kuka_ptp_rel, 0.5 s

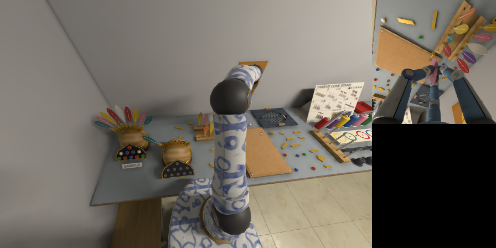R joints -10 32 -50 87 24 72 -43, 504 -205 1107, 1 -2 -100, 100 0 1, 0, tips 0 -6 145, 4 5 146, -5 5 145. Torso joints 587. Base. Camera 19 142 1610, 67 -7 -74, -11 -99 0

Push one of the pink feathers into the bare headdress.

PTP_REL {A1 -24.37, A2 -14.71, A3 -5.34, A4 10.79, A5 -15.93, A6 -2.27, A7 20.73}
GRIP(63.4)
